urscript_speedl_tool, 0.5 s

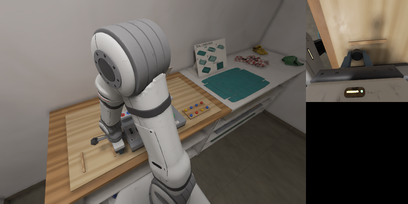R -176 633 304, -1 100 0, -50 -1 87, 33. Base. Camera 660, 0 69 73, 100 0 0

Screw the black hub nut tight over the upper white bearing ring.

speedl(in_tool([-0.086, 0.045, -0.157, 0.01, -0.01, -0.34]), a=5)
rq_move(204)
set_base([0.000, 0.000, 0.000])
